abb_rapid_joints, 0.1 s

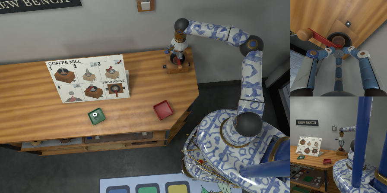R joints -113 -69 -100 84 112 -82 -120, 554 -238 151, 0 -1 -100, 69 -72 0, 22, tips 0 -19 146, 15 11 146, -17 10 146. Torso joints 510. Base. Camera 270 402 1294, 24 -26 -94, -83 -56 -6
MoveAbsJ [-113.1,-68.9,-100.3,83.5,111.8,-82.3,-120.4], vmax, fine, tool0;
g_MoveTo 22.4;
Set_thumb [0.0,-19.0,146.1];
Set_index [15.5,10.6,146.0];
Set_middle [-17.0,10.2,146.3];
Set_torso [509.8];
Set_base [0.0,0.0,0.0];

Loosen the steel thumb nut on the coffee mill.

MoveAbsJ [-113.2,-70.5,-98.4,83.1,110.1,-84.3,-147.3], vmax, fine, tool0;
g_MoveTo 7.6;
Set_thumb [0.0,-3.6,138.7];
Set_index [-2.2,-3.3,135.1];
Set_middle [2.8,-1.9,134.8];
